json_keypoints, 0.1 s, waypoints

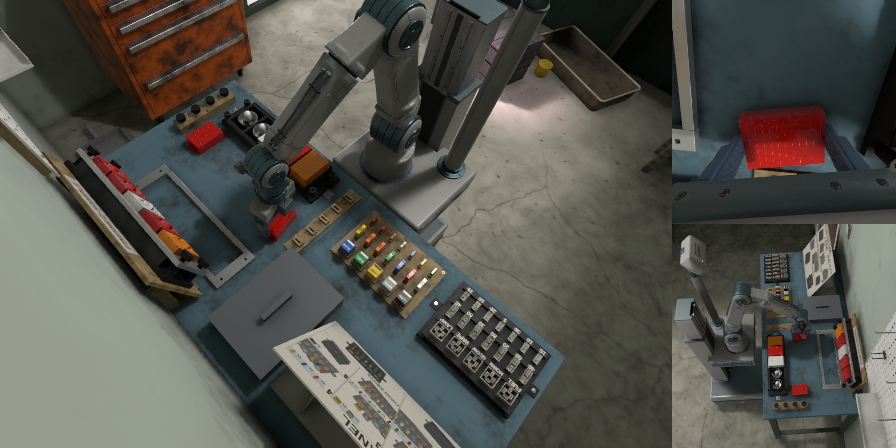R 465 -28 25, -1 -1 -100, -97 -23 1, 83. Base. Camera 713 377 873, -36 -30 -88, -71 70 5
{"arm": {"points": [466.2, -27.3, 145.1, 515.6, -16.5, 24.7, 415.1, -39.9, 25.6]}, "base": [0.0, 0.0, 0.000]}

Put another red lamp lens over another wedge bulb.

{"arm": {"points": [466.3, -28.4, 148.1, 509.4, -18.3, 27.8, 421.4, -38.0, 28.4]}, "base": [0.0, -0.1, 0.000]}
